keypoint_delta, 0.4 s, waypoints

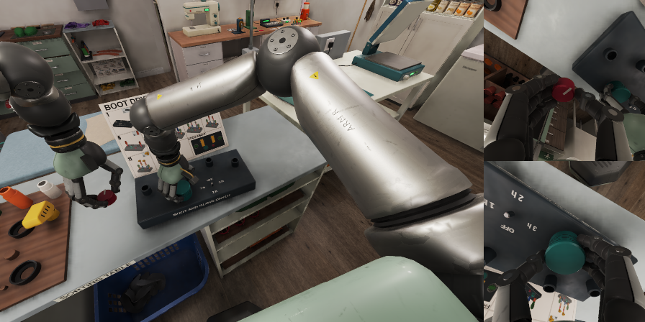R -201 529 372, -2 100 4, -51 2 -86, 53, tips 0 -35 144, 23 27 145, 0 36 145, -23 29 146. L -347 412 272, 5 98 -17, 51 12 85, 33, tips 0 24 145, 23 -19 146, 0 -26 147, -23 -18 145. Base. Camera 1477, 0 73 69, 100 0 0

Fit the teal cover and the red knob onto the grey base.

R500508499494500488510500513t500531490i500488497m500480497r500486497 L500501502491497486507501512t500493498i500501499m500509498r500500500 B500500500
